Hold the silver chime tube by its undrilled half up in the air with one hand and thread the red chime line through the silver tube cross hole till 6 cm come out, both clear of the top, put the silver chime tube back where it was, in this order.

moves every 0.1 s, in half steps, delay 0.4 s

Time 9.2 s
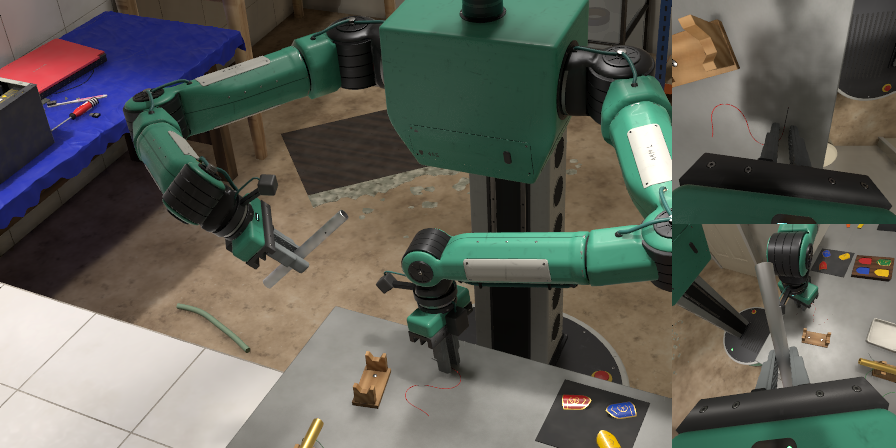C536 R456747569564576511509507401017e393721650 L509801558509599492567500574015e590729533

L503500499
L503502499
hold
L502502501500500500486
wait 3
L503500499
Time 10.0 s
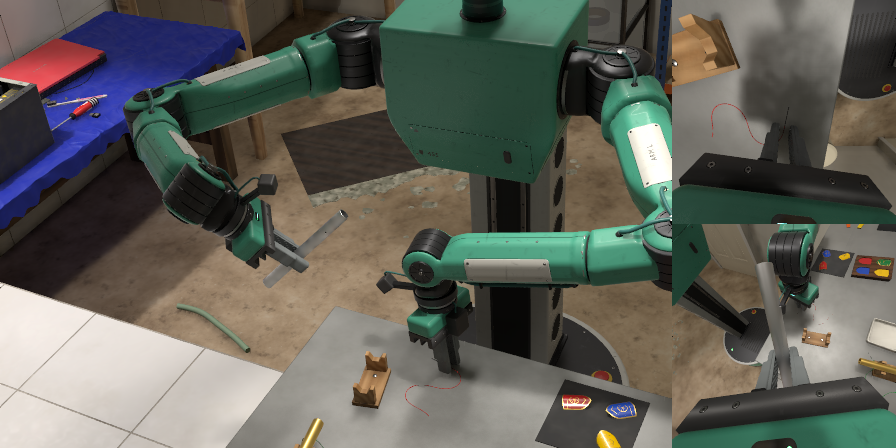C536 R456747569564576511509507401017e393721650 L509801558509599492567500574015e591729533

hold
hold
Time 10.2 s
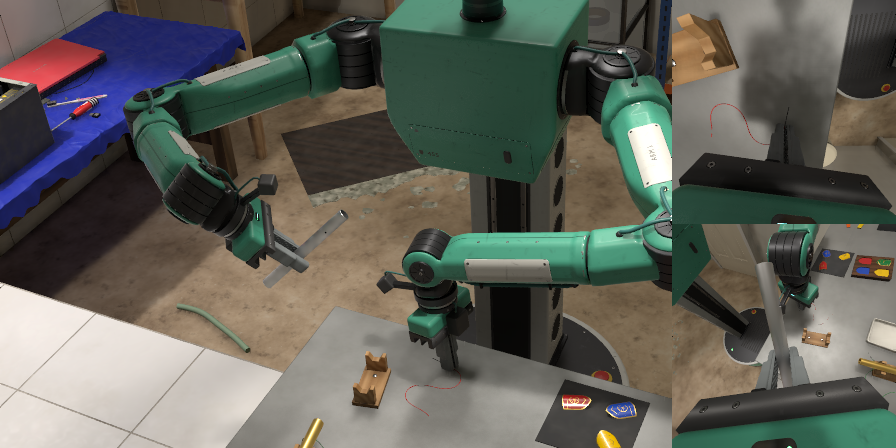C536 R456747569564576511509507401017e393721650 L509801559509599492567500574002e591729533

hold
L502500501500500500509
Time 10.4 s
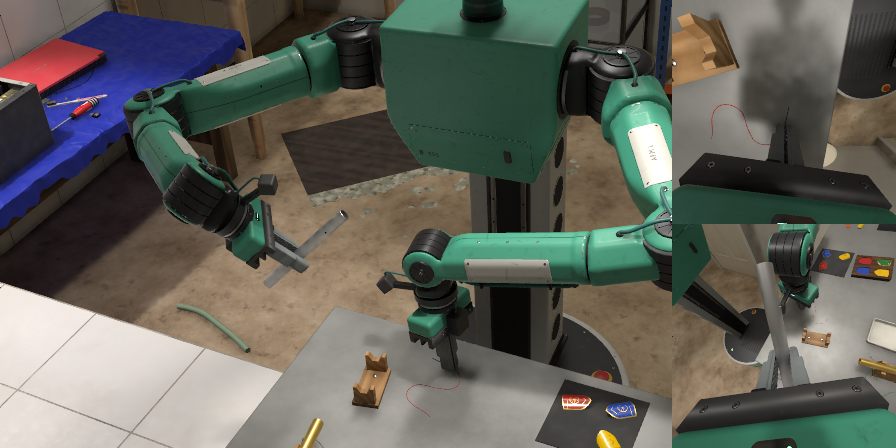C536 R456747569564576511509507401017e393721650 L509801558509599492567500574002e591729533

hold
L502498501
L500492500
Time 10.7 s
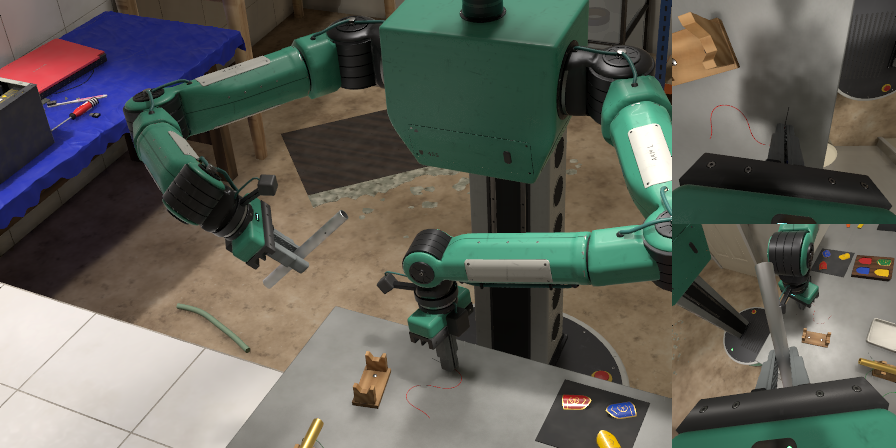C536 R456747569564576511509507401017e393721650 L509801558509599492567500574002e591729533

L497476501
L494460500499504504500
